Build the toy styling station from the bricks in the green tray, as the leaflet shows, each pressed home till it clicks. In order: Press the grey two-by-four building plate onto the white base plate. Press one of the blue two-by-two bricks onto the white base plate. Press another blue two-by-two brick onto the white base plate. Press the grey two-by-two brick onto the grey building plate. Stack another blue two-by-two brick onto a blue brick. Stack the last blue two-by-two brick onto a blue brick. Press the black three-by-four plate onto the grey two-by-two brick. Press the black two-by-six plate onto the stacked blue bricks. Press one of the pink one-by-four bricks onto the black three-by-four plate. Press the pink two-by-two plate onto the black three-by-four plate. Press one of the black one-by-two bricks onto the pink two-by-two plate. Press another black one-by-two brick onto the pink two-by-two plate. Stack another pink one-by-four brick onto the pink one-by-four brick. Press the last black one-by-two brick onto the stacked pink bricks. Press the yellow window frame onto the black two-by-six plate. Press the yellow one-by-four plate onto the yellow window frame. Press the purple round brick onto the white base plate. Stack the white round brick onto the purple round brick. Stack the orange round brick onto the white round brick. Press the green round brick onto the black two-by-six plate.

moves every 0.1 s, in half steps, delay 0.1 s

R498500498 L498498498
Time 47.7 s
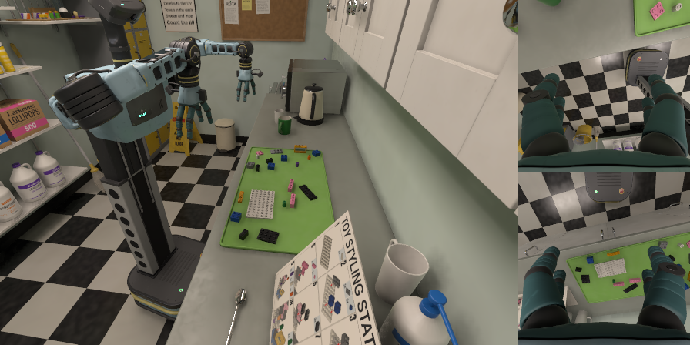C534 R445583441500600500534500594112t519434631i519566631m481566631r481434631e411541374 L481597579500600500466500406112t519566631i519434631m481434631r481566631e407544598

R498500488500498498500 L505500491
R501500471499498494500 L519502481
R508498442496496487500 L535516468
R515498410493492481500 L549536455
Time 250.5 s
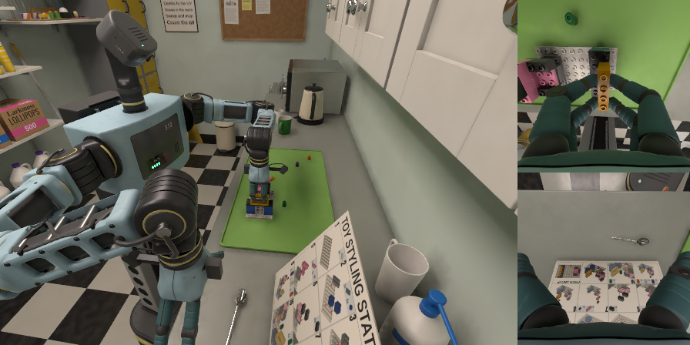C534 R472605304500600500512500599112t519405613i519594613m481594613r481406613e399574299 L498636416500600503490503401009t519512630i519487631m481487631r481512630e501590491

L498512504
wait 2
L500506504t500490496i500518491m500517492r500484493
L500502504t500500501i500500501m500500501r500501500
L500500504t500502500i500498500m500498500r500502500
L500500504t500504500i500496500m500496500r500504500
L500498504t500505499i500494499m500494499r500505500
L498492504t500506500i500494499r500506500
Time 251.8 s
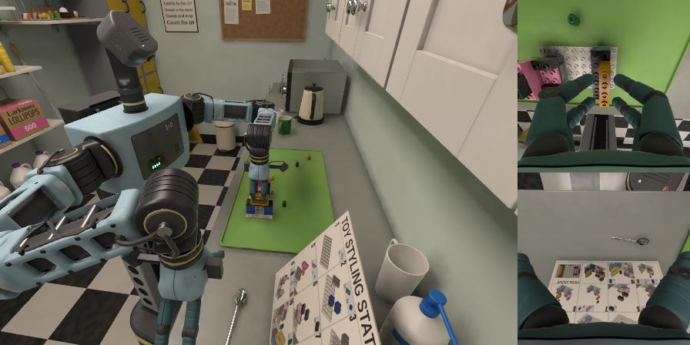C534 R472605304500600500512500599112t519405613i519594613m481594613r481406613e399574299 L498632417500600503490503401025t519521631i519480631m481480630r481520631e501588491

Lt500499500
hold
L500498502
hold
Lt500503501i500498500m500497501r500502501
Lt500514504i500487503m500486504r500513504
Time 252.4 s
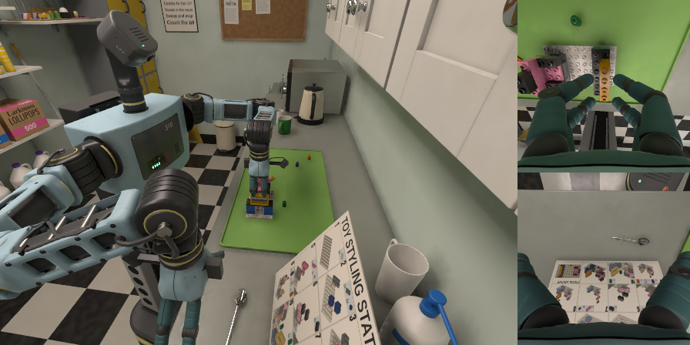C534 R472605304500600500512500599112t519405613i519594613m481594613r481406613e399574299 L498631417500600503490503401024t519520631i519479631m481480631r481520631e501588491

Lt500526504i500471503m500471504r500530504
Lt500536500i500462500m500464501r500540500
Lt500533497i500466498m500464497r500535497
Lt500523496i500477496m500476496r500523496
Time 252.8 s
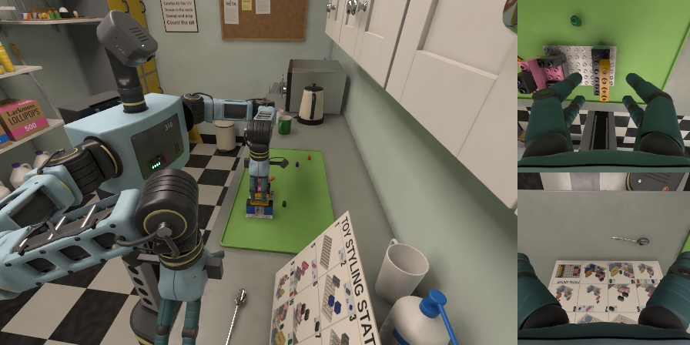C534 R472605304500600500512500599112t519405613i519594613m481594613r481406613e399574299 L498631417500600503490503401070t519543635i519457635m481458635r481543635e501588491

hold
Lt500504499
hold
L498498504t500488500i500512500m500511500r500489500
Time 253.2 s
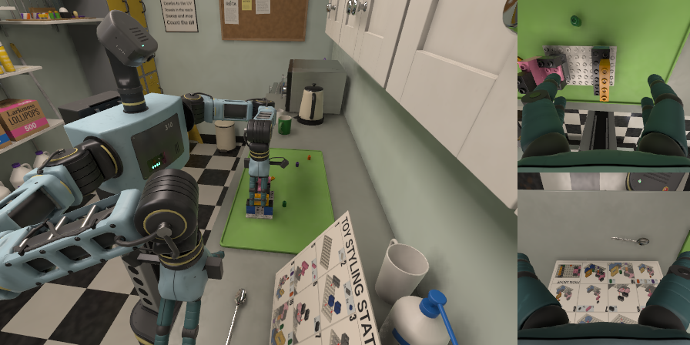C534 R472605304500600500512500599112t519405613i519594613m481594613r481406613e399574299 L498631417500600503490503401112t519566631i519435631m481435631r481566632e501588491

L500492506500498500500m500512500
L501486512500496500500t500489500i500512500m500511500
L503484520500490500500t500490499i500510499m500510499r500491499
L504486532500486500500t500489498i500511498m500511499r500491499
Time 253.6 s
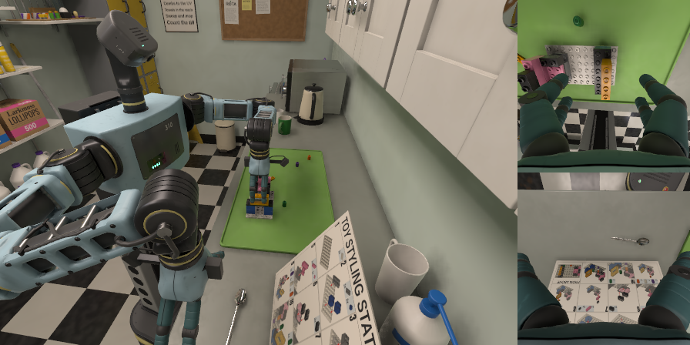C534 R472605304500600500512500599112t519405613i519594613m481594613r481406613e399574299 L499629418500600503492503400088t519552631i519448631m481447631r481554632e501587492

L505490544500480500500t500489494i500511493m500511496r500490499
L509494557498474500500t500486486i500513487m500512489r500489493
L512498567498468500500t500484483i500517483m500517482r500488487
L514500575498466500500t500486486i500514486m500515484r500483483
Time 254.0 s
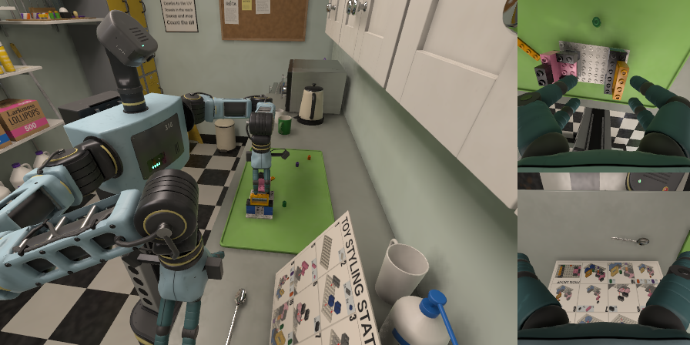C534 R472605304500600500512500599112t519405613i519594613m481594613r481406613e399574299 L500628425500600502504502400061t519538623i519461624m481460626r481543629e499587498

L513502581500464500500t500490490i500511489m500512487r500486485
L515506583500462500500t500492495i500508493m500509492r500489489
L515508585500460500500t500498498i500507496m500508496r500492493
L515510583500460500500t500497499i500502498m500502498r500493496
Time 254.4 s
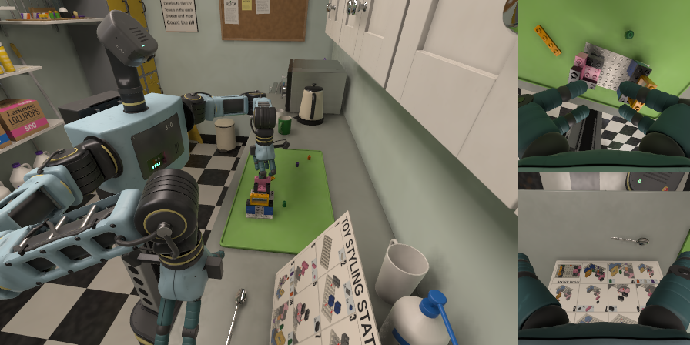C534 R472605304500600500512500599112t519405613i519594613m481594613r481406613e399574299 L503629440499600501528501404032t519523610i519476610m481476610r481526612e492586514

L515512583500460500500t500498499i500503499m500502499r500498498
L515518583500460500500m500502499r500498498
L513522583500462500500i500503499m500503499r500497499
L513528579500464498500t500497498i500505497m500506497r500494497
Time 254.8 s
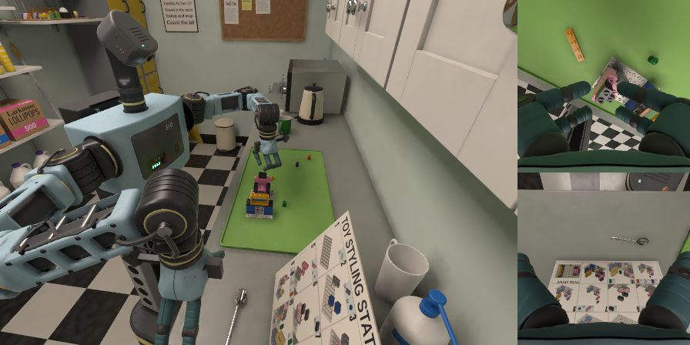C534 R472605304500600500512500599112t519405613i519594613m481594613r481406613e399574299 L506632454499600500550500413027t519522609i519479609m481478609r481522609e482585526

L514534575502464498500t500499500i500501500m500501500r500499500
L512544569502468498500
L509552559502472500500t500501501i500498501
L505556544500480500500
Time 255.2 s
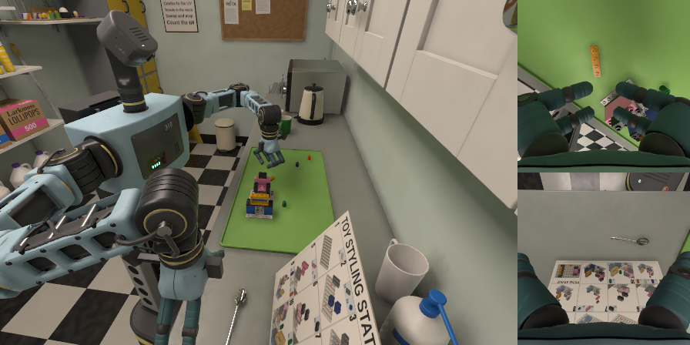C534 R472605304500600500512500599112t519405613i519594613m481594613r481406613e399574299 L508639465500600500566500425025t519521609i519480609m481480609r481521609e473583533

L504556530500486498500
L501550518500492498500
L500544508
L500534504
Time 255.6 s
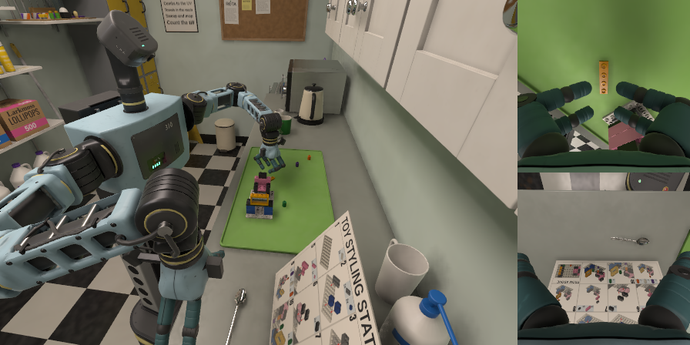C534 R472605304500600500512500599112t519405613i519594613m481594613r481406613e399574299 L509648469500600500570500429026t519521609i519479609m481479609r481521609e471584535

L498528502
L498518500
hold
hold
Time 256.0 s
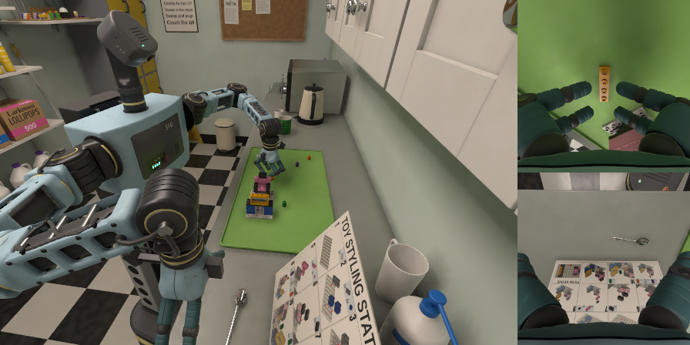C534 R472605304500600500512500599112t519405613i519594613m481594613r481406613e399574299 L509651470500600500570500429026t519521609i519479609m481479609r481521609e471584535

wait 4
L498498500
hold
hold
L498508500
L498518500500498500500
L498532500
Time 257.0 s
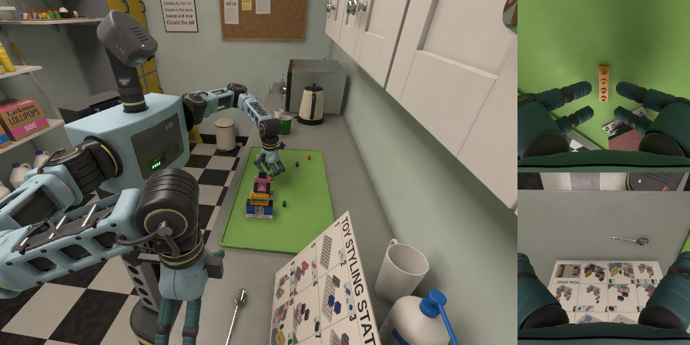C534 R472605304500600500512500599112t519405613i519594613m481594613r481406613e399574299 L509652469500600500570500429026t519521609i519479609m481479609r481521609e471585535

L498538500
L496538500
L498530500
L498518500
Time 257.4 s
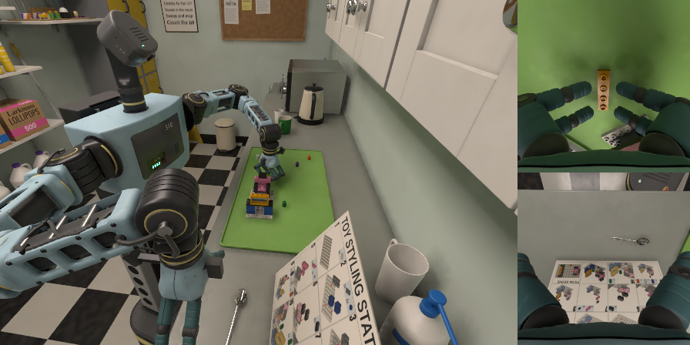C534 R472605304500600500512500599112t519405613i519594613m481594613r481406613e399574299 L509658469500600500571500430026t519521609i519479609m481479609r481521609e472586534

L498508502
hold
hold
hold
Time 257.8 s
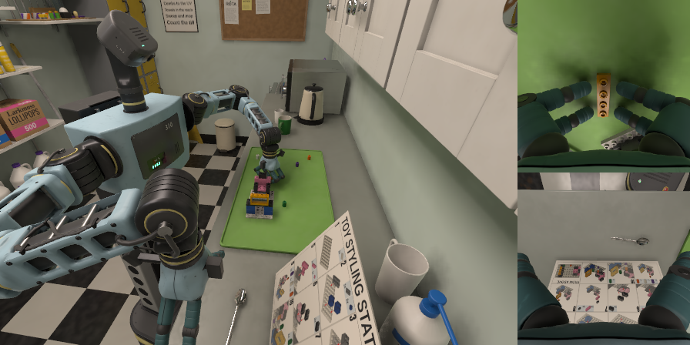C534 R472605304500600500512500599112t519405613i519594613m481594613r481406613e399574299 L509660469500600500571500430026t519521609i519479609m481479609r481521609e472587534

Lt500495500i500505500m500505500r500495500
hold
Lt500495500m500505500r500495500
Lt500495500i500505500m500505500r500495500
Lt500495500i500505500m500505500r500495500
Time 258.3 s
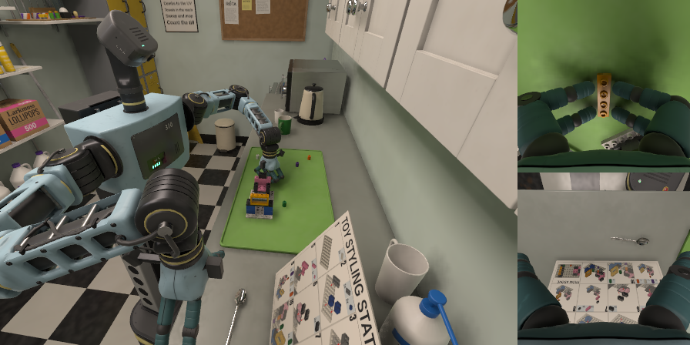C534 R472605304500600500512500599112t519405613i519594613m481594613r481406613e399574299 L509660469500600500571500430017t519516609i519483609m481484609r481517609e472587534

Lt500495500i500505500m500505500r500495500
Lt500495500i500505500m500505500r500495500
Lt500499500i500505500m500503500r500495500
Lt500499499i500501499m500502499r500499499
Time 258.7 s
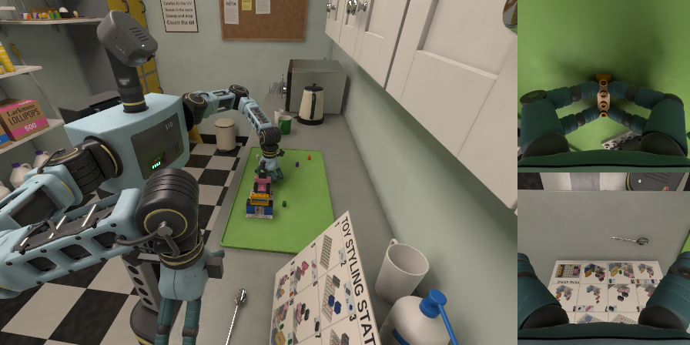C534 R472605304500600500512500599112t519405613i519594613m481594613r481406613e399574299 L509660469500600500571500430007t519511609i519488609m481488609r481512609e472587534

Lt500498498i500503497m500504497r500497497
Li500504497r500496497
L498502500t500496498i500506497m500506497r500494497
Li500506496m500506496
Li500507496m500507496r500493496
Lt500495497i500507495m500508495r500493495
hold
Lt500494496i500509494m500509494r500492494
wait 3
L498498500
L498486500
L498466500
L498436500
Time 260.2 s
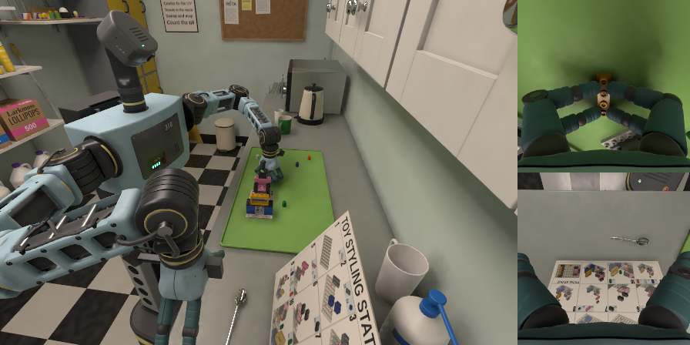C534 R472605304500600500512500599112t519405613i519594613m481594613r481406613e399574299 L509659469500600500571500430006t519511609i519489609m481489609r481511609e472587534

L496410494500504500500
L494388474500514500500
L487378447500526500500
L481390415500542502500e567498452
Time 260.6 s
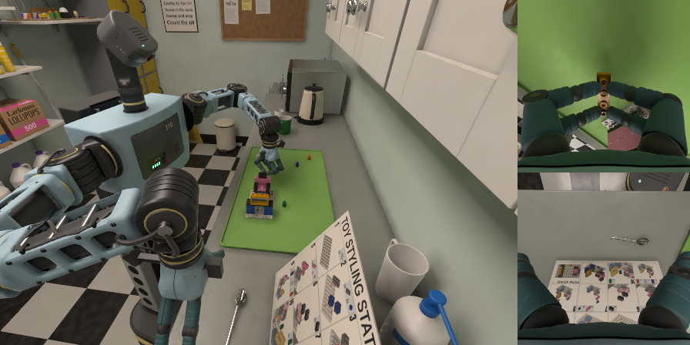C534 R472605304500600500512500599112t519405613i519594613m481594613r481406613e399574299 L508643467501600500568500427006t519511609i519489609m481489609r481511609e473584534

L477410386500554502500e591506421
L472436366500564502500e604506394
L469456354500570500500
L467474350500574500500
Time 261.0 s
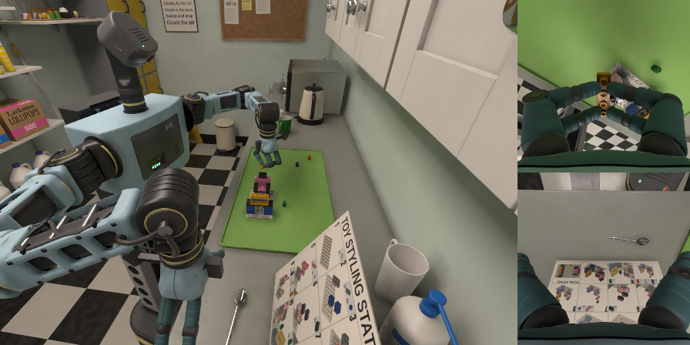C534 R472605304500600500512500599112t519405613i519594613m481594613r481406613e399574299 L505630451500600500547500412006t519511609i519489609m481489609r481511609e484585524

L467488350500574500500
L468508366498566500500
L473528388498554500500
L482540427498536500500
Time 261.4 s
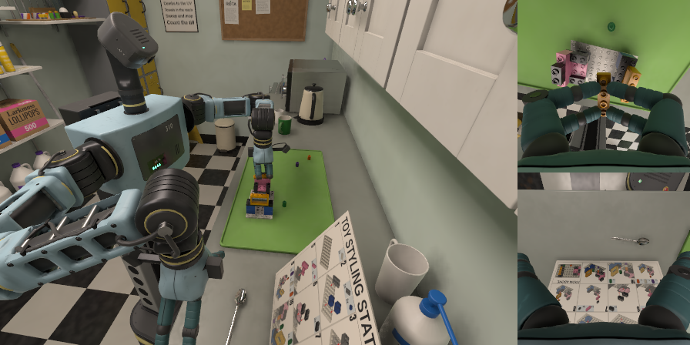C534 R472605304500600500512500599112t519405613i519594613m481594613r481406613e399574299 L500628424500600501503501400006t519511609i519489609m481489609r481511609e500587496

L490544463
L495532490
L498518500
hold
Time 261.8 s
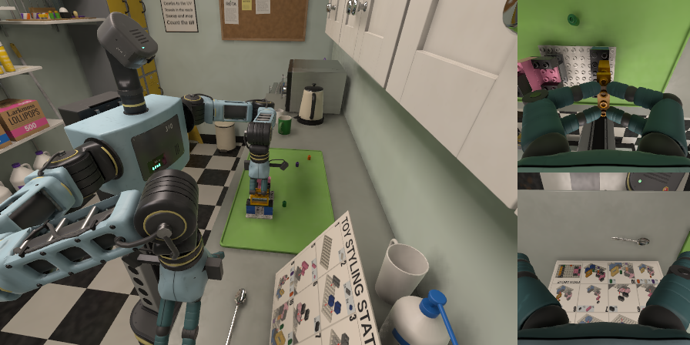C534 R472605304500600500512500599112t519405613i519594613m481594613r481406613e399574299 L498634416500600501491501400006t519511609i519489609m481489609r481511609e501589492

L500500502498500500500
hold
hold
L500504502
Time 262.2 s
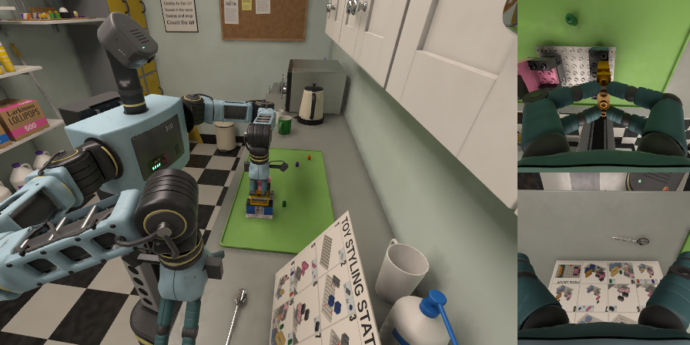C534 R472605304500600500512500599112t519405613i519594613m481594613r481406613e399574299 L498634416500600500491500400006t519511609i519489609m481489609r481511609e501590492

L500508502500502500500
L500510502
L498508502
L496506502
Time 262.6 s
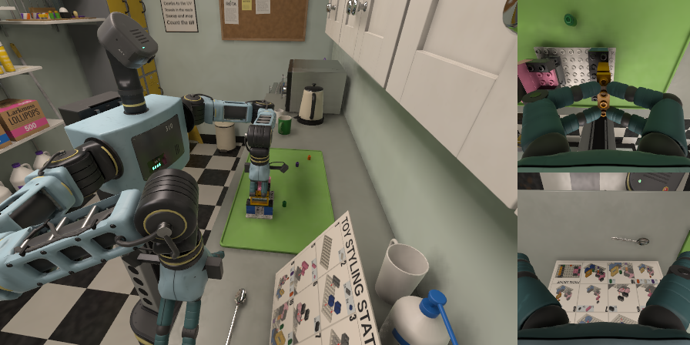C534 R472605304500600500512500599112t519405613i519594613m481594613r481406613e399574299 L498635416500600500490500400006t519511609i519489609m481489609r481511609e501590492

L496506504
L496508504m500510493r500492496
L498510504
L498516504
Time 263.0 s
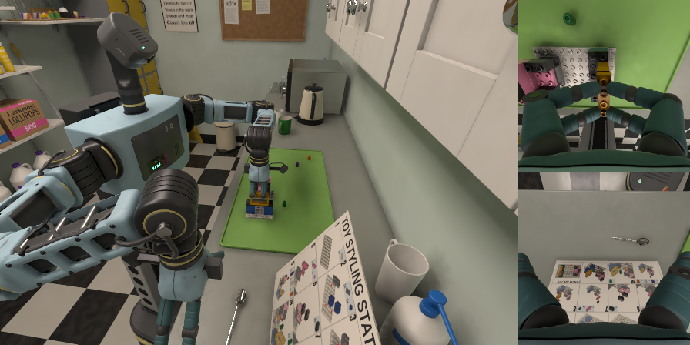C534 R472605304500600500512500599112t519405613i519594613m481594613r481406613e399574299 L498636416500600500490500400006t519511609i519489608m481490609r481511609e501590492

L498520504
L498518504i500507496m500509494r500492494
hold
L498514504500500500500
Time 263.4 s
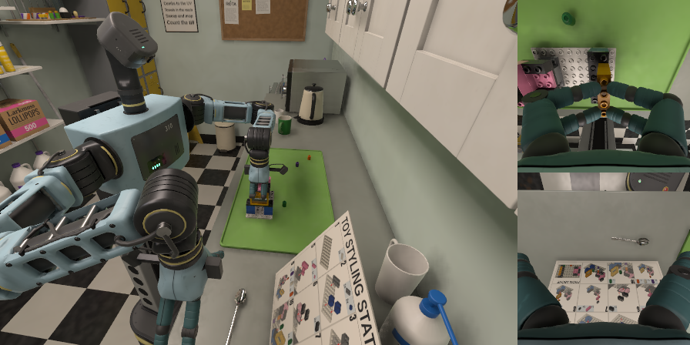C534 R472605304500600500512500599112t519405613i519594613m481594613r481406613e399574299 L498637416500600500490500400006t519511608i519489608m481489609r481511608e500591493

Li500509494m500509494r500492494
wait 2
L498504504t500497498i500504497m500505497r500496497
L500496504t500500501i500500501m500500501r500500501
L500494504t500502500i500498500m500498500r500502500
L500492502t500505500i500495500m500495500r500505500
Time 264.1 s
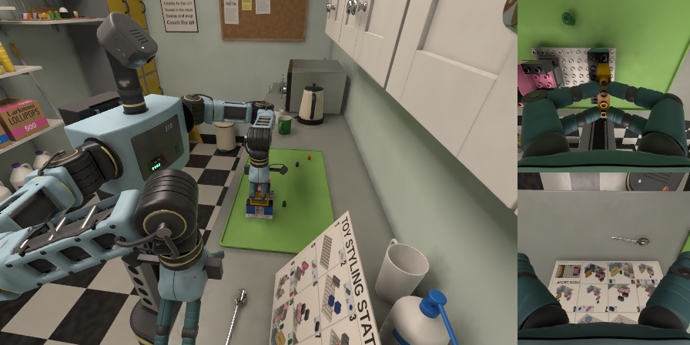C534 R472605304500600500512500599112t519405613i519594613m481594613r481406613e399574299 L498637416500600500490500401006t519511609i519489608m481489609r481511609e500591493

L498492502t500508500i500492500m500492500r500508500
L498490502
L498482502
L498472502
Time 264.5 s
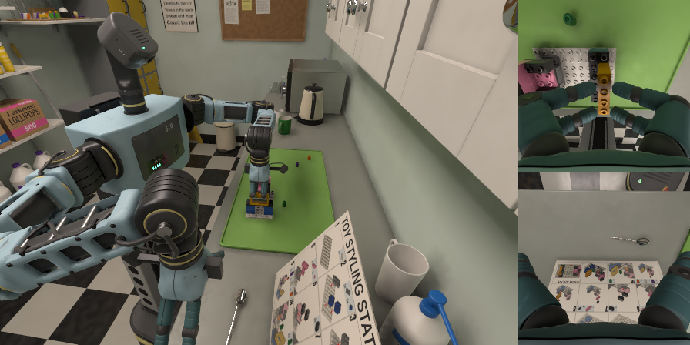C534 R472605304500600500512500599112t519405613i519594613m481594613r481406613e399574299 L498636416500600500490500400020t519518609i519482609m481482609r481518609e501590493

L498462502m500499500
L498462502
L498472502
hold
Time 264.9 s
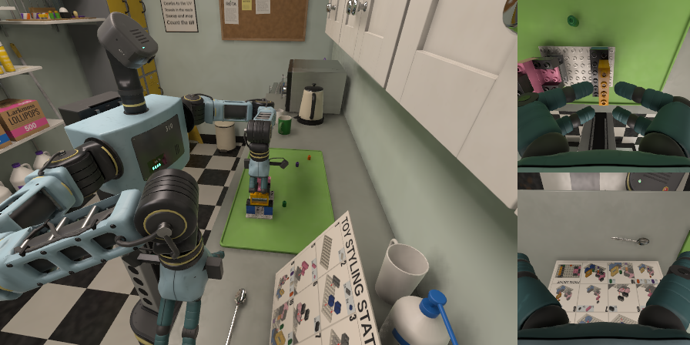C534 R472605304500600500512500599112t519405613i519594613m481594613r481406613e399574299 L498631416500600500490500400022t519519609i519481609m481481609r481519609e501588492

hold
L500498504
hold
hold
L498500502t500502503i500498503m500498503r500502503
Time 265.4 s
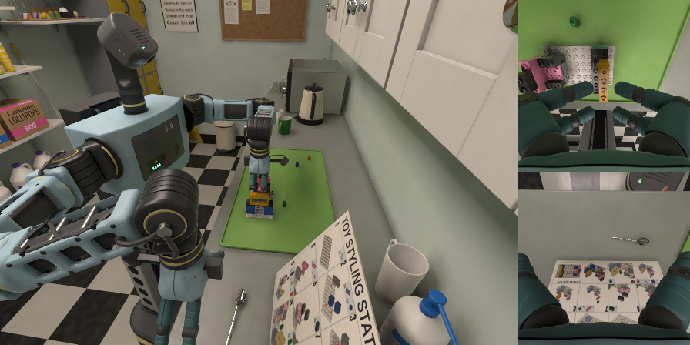C534 R472605304500600500512500599112t519405613i519594613m481594613r481406613e399574299 L498629417500600500490500400022t519519609i519481609m481481609r481519609e501588492

Lt500512513i500488513m500488513r500512513
Lt500527521i500471522m500471522r500529522
Lt500537519i500460520m500460520r500540520
Lt500535510i500464511m500464511r500536511
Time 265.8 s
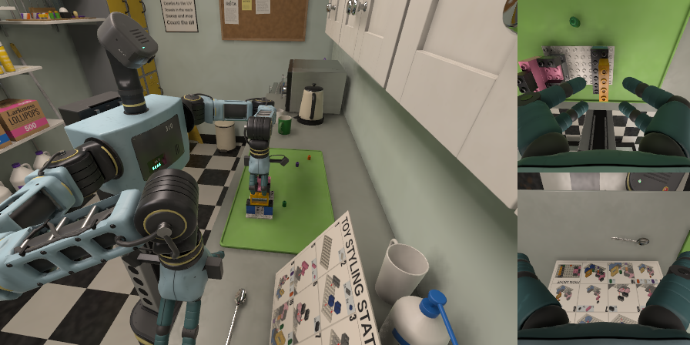C534 R472605304500600500512500599112t519405613i519594613m481594613r481406613e399574299 L498629416500600500490500400070t519543629i519458628m481458629r481542629e501588492

Li500479503m500479503r500521503
Lt500510499i500489499m500489499r500511499
hold
Lt500501500i500497500
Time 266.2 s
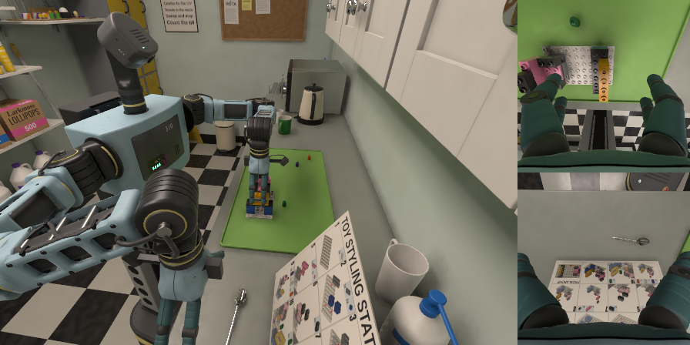C534 R472605304500600500512500599112t519405613i519594613m481594613r481406613e399574299 L498629416500600500490500400112t519566631i519435631m481435631r481565631e501588492

L500496504t500488500i500512500m500512500r500488500
L502488508500498500500m500512500
L509484521500494500500t500489500m500511500r500488500
L516482535500488502500t500489499i500510499m500510499r500490499
L527486554500480502500t500488500i500511500m500511500r500489500
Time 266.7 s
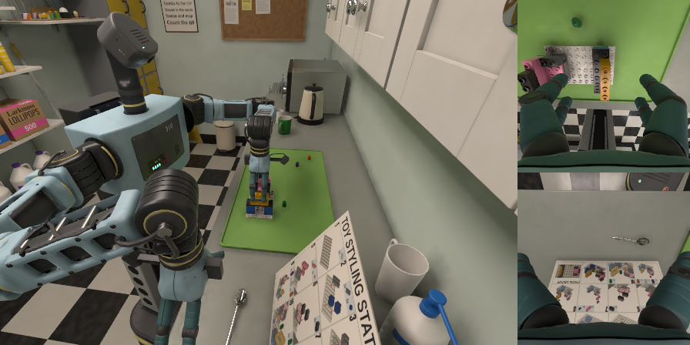C534 R472605304500600500512500599112t519405613i519594613m481594613r481406613e399574299 L499628417500600500491500400092t519554631i519446631m481446631r481554631e501587493

L534492568500474504500t500488500i500512500m500511500r500489500
L541496583500468506500t500488500i500512500m500512500r500488500
L549498593500466506500t500488500i500512500m500511500r500488500
L552500599500462506500t500488500i500512500m500511500r500488500
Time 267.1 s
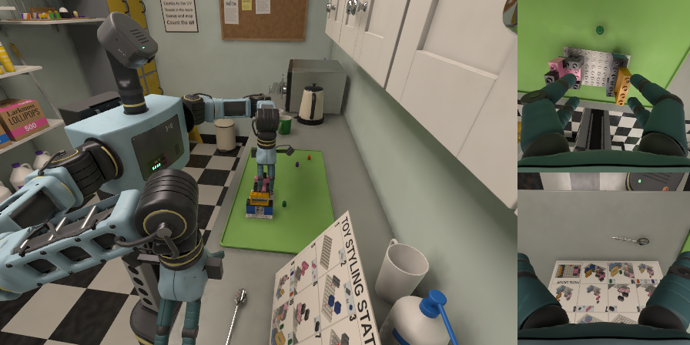C534 R472605304500600500512500599112t519405613i519594613m481594613r481406613e399574299 L505626429497600499507499400063t519539631i519460631m481459631r481541631e496586506

L552500601500462506500t500488500i500512500m500512500r500488500
L552500601500462506500t500489500i500512500m500512500r500488500
L550500601500462506500t500495500i500511500m500512500r500489500
L550500601500462506500t500496500i500505500m500506500r500494500e457486556
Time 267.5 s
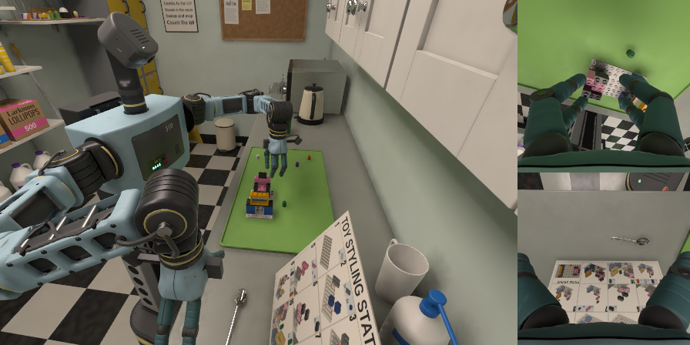C534 R472605304500600500512500599112t519405613i519594613m481594613r481406613e399574299 L514626446493600497529499404036t519525631i519473631m481472631r481527631e489586519

L552502601500462504500t500499500m500502500r500498500
L552504601500462504500t500494499i500506498m500506498r500494498
L552508601500462504500t500499500i500502500m500502500r500498500
L550510601498462504500r500499500
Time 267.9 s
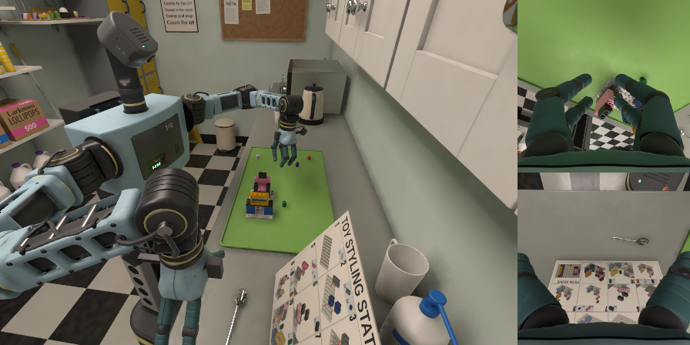C534 R472605304500600500512500599112t519405613i519594613m481594613r481406613e399574299 L523627463491599494550500413026t519521631i519478631m481478631r481521631e481584527

L550514599498462504500
L550520599498462504500
L550526597498464504500
L547534593498466504500
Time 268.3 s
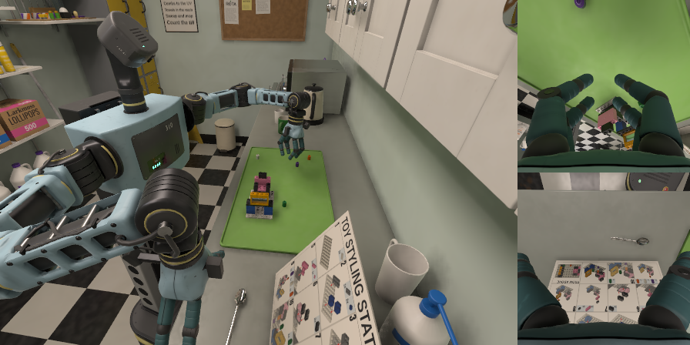C534 R472605304500600500512500599112t519405613i519594613m481594613r481406613e399574299 L532629480489599490568500427027t519522631i519479631m481478631r481521631e477583531

L541544583498470502500
L532550566498474500500
L523554547498482500500
L514548529500488500500
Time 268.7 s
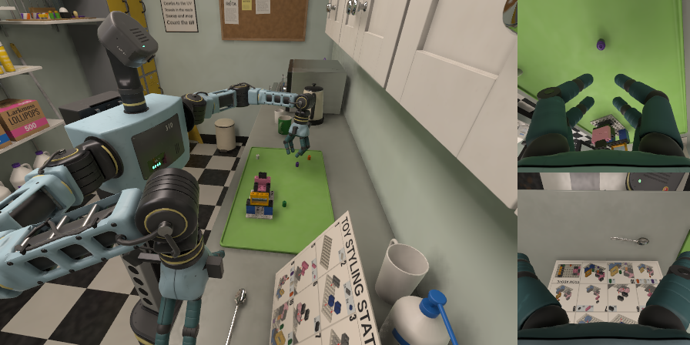C534 R472605304500600500512500599112t519405613i519594613m481594613r481406613e399574299 L539636492489599487579500438027t519522631i519479631m481478631r481521631e475584532

L507540514
L502526506
L498514502
L496504500500500498500
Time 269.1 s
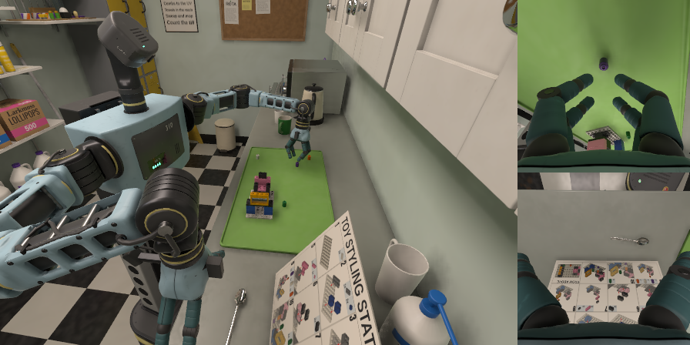C534 R472605304500600500512500599112t519405613i519594613m481594613r481406613e399574299 L541644496489598486582501443027t519522631i519479631m481478631r481521631e475585532

hold
hold
hold
L498508500
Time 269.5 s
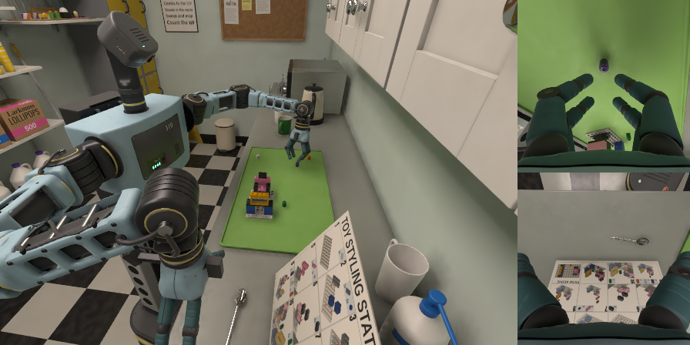C534 R472605304500600500512500599112t519405613i519594613m481594613r481406613e399574299 L541644496490599486582500443027t519522631i519479631m481478631r481521631e475585532

L498518500
L496530500
L496538500
L498536500
